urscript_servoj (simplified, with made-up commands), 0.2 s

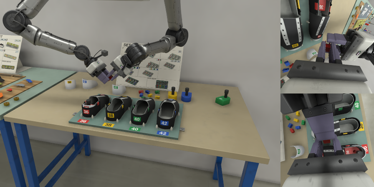R joints 37 35 -116 115 0 -28 30, 160 -14 168, -1 71 -70, 100 0 -1, 30. L joints -30 12 -27 119 37 -68 20, 162 14 186, -1 -70 -71, 0 -71 70, 14. Torso joints 612. Base. Camera 1135 397 538, -89 -22 -39, -24 97 2
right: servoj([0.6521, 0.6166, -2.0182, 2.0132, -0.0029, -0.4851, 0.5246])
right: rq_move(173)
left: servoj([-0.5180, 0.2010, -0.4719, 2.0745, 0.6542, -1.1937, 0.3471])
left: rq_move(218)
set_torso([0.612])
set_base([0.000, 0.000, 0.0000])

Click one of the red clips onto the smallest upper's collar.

right: servoj([0.6560, 0.6236, -2.0203, 2.0220, -0.0018, -0.4862, 0.5236])
left: servoj([-0.4747, 0.2859, -0.5453, 2.0828, 0.6738, -1.1334, 0.4352])
left: rq_move(254)
set_base([0.000, 0.000, 0.0005])
